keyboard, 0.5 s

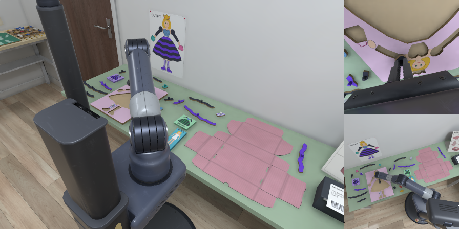R -149 727 1171, 18 95 25, -84 1 55, 10. Base. Camera 763, 1 61 79, 100 -2 0

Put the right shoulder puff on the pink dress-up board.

> f9 x10
